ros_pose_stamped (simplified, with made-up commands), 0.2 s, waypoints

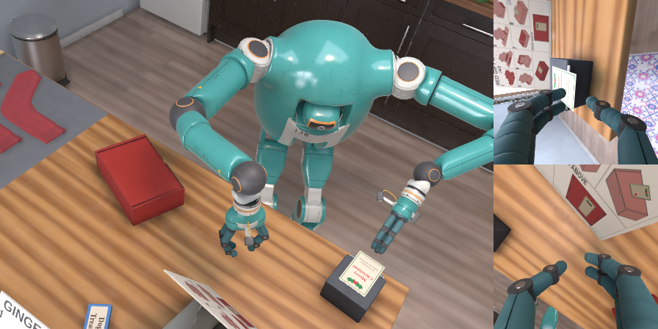R 628 -234 160, 5 6 -100, 16 -99 -5, 26, tips 0 -22 145, 12 21 147, -12 21 147. L 551 138 95, 65 -50 -57, -46 34 -82, 29, tips 0 24 145, 12 -23 146, -12 -23 147. Base. Camera 1273 -334 1128, -68 8 -72, -1 99 12
right_pose: {position: {x: 0.6283, y: -0.2337, z: 0.1596}, orientation: {x: -0.996, y: -0.082, z: -0.028, w: 0.026}}
right_gripper: {position: 0.0258}
right_thumb: {thumb_x: 0.0000, thumb_y: -0.0217, thumb_z: 0.1453}
right_index: {index_x: 0.0115, index_y: 0.0211, index_z: 0.1470}
right_middle: {middle_x: -0.0115, middle_y: 0.0213, middle_z: 0.1468}
left_pose: {position: {x: 0.5514, y: 0.1377, z: 0.0947}, orientation: {x: -0.399, y: 0.792, z: -0.416, w: 0.201}}
left_gripper: {position: 0.0295}
left_thumb: {thumb_x: 0.0000, thumb_y: 0.0240, thumb_z: 0.1451}
left_index: {index_x: 0.0115, index_y: -0.0225, index_z: 0.1462}
left_middle: {middle_x: -0.0115, middle_y: -0.0227, middle_z: 0.1466}
base: {forward: 0.0000, left: 0.0000, turn_left: 0.000}

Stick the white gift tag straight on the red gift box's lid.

right_pose: {position: {x: 0.6288, y: -0.2348, z: 0.1588}, orientation: {x: -0.996, y: -0.082, z: -0.029, w: 0.024}}
right_gripper: {position: 0.0262}
right_thumb: {thumb_x: 0.0000, thumb_y: -0.0220, thumb_z: 0.1454}
right_index: {index_x: 0.0115, index_y: 0.0216, index_z: 0.1466}
right_middle: {middle_x: -0.0115, middle_y: 0.0213, middle_z: 0.1466}
left_pose: {position: {x: 0.5857, y: 0.1160, z: 0.0807}, orientation: {x: -0.399, y: 0.792, z: -0.416, w: 0.201}}
left_gripper: {position: 0.0301}
left_thumb: {thumb_x: 0.0000, thumb_y: 0.0243, thumb_z: 0.1452}
left_index: {index_x: 0.0115, index_y: -0.0229, index_z: 0.1463}
left_middle: {middle_x: -0.0115, middle_y: -0.0234, middle_z: 0.1465}
